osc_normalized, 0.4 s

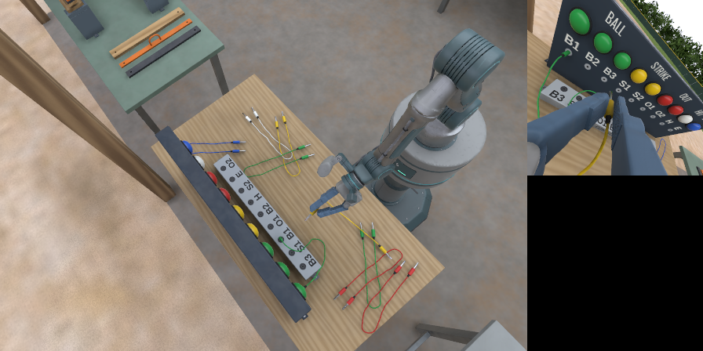R 601 -34 279, 88 -14 -45, 6 -91 41, 12. Base. Camera 836 157 1382, -15 -33 -93, -78 61 -9

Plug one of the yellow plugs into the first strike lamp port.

[0.320, -0.260, -0.371, -0.009, -0.105, -0.060, 1.00, 0.000, 0.000, 0.000]
